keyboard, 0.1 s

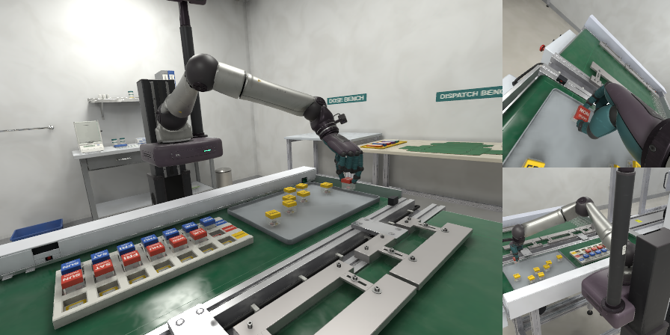R 272 205 718, 0 100 -1, 54 0 -84, 14, tips 15 26 124, 15 65 125, 7 44 64, -10 42 57, -21 40 52. Base. Camera 286, -2 21 98, 100 8 0

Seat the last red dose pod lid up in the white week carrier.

> a24 s11 x13 middle 0 1 -1 ring -1 1 -2 little 0 1 0
